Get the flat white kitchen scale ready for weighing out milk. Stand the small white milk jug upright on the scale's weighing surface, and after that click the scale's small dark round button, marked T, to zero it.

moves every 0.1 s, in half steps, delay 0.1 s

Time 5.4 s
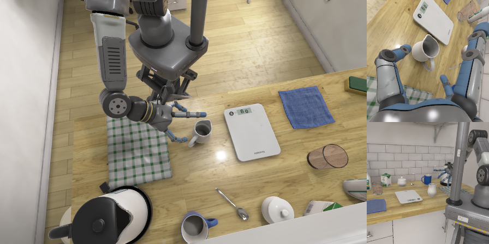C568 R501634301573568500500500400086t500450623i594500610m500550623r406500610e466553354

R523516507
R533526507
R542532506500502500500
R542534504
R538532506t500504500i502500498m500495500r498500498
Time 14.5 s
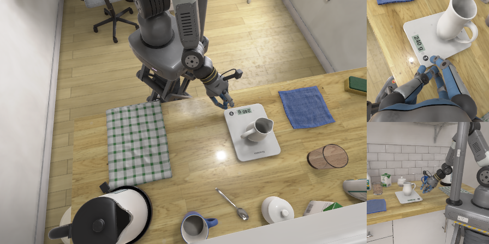C568 R543646327561574471429533438000t500516617i513500624m500519627r487500624e492543371

Rt500488505i507500482m500497473r493500482
Rt500496501m500503491
Rt500497500i504500498m500503497r496500498
Rt500498501i502500497m500501498r498500497
R504504499
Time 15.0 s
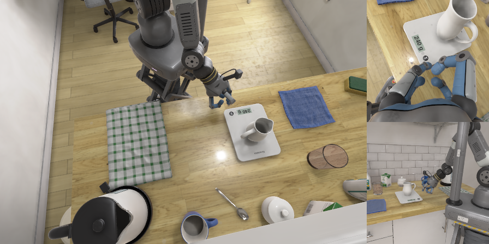C568 R543646327561574471429533438004t500502622i518500594m500519593r482500594e492543371

R513518496
R521530496
R524536495
R522536494
R515536495
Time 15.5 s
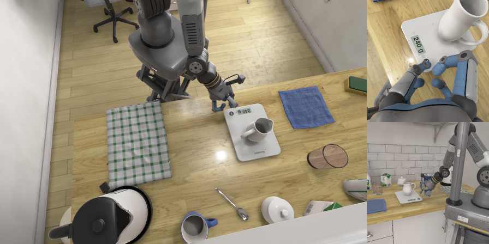C568 R547652326560574471429534438005t500500623i519500591m500519591r481500591e497547366

R509532498
R504528501
R502524502
R500518502
R498512502
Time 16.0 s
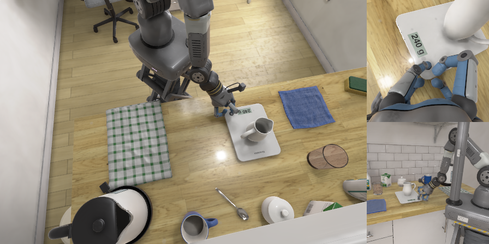C568 R549661325561574471429534438005t500500623i519500591m500519591r481500591e502554361

R498506502
R498506502
hold
hold
R497488504
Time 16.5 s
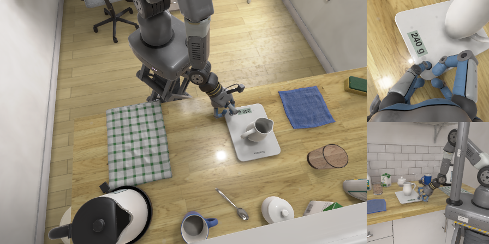C568 R549662325561573471429534438006t500500623i519500591m500519591r481500591e502556360

R495466503
R486436509
R470418516
R457416522
R453424523
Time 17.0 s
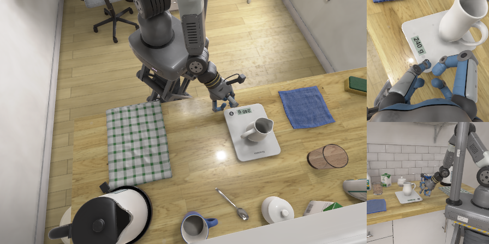C568 R545648327561574471429533438005t500500623i519500591m500519591r481500591e496546368

R459440520
R468454516
R477468512
R486478507
hold
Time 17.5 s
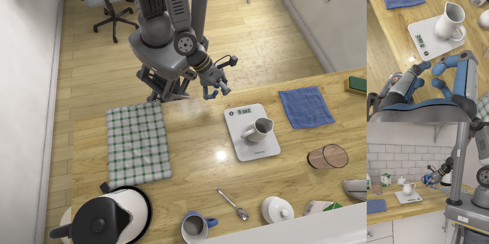C568 R536635331561574471429533438005t500500623i519500591m500519591r481500591e485536381

R498496502
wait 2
Rt500499500
Rt500489504i503500509m500503509r497500509
Rt500465508i517500526m500517526r483500526
Rt500444504i540500532m500539532r460500532
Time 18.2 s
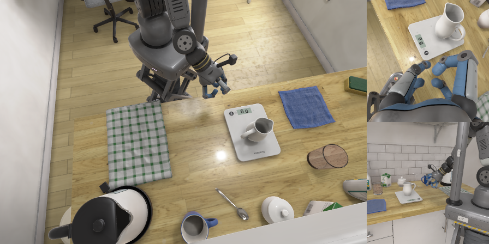C568 R536635331560574471429533438006t500499623i519500592m500519591r481500592e484536382

Rt500442496i548500521m500547521r452500521
Rt500460492i534500507m500534507r466500507
Ri519500499m500520499r481500499
hold
Ri504500499r496500499
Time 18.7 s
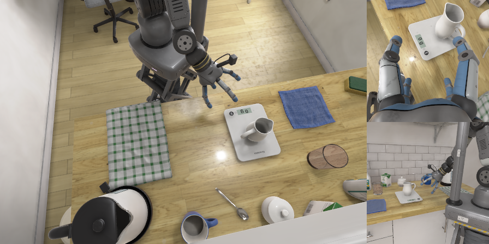C568 R536635331560574471429533438125t500430624i569500624m500569624r431500624e484536382

hold
hold
hold
hold
hold
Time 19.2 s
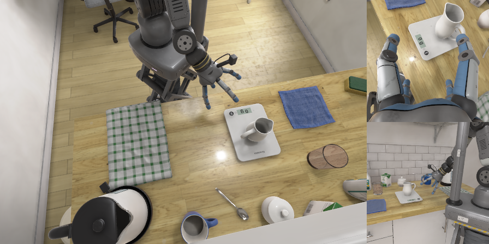C568 R536635331560574471429533438126t500428623i572500623m500573623r428500623e484536382

hold
hold
hold
hold
hold
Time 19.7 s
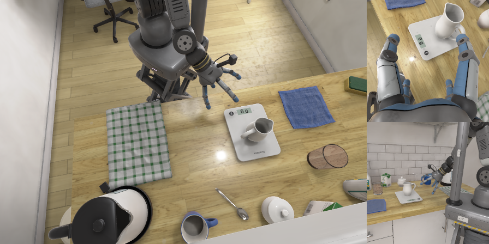C568 R536635331560574471429533438126t500428623i573500623m500573623r427500623e484536382

done
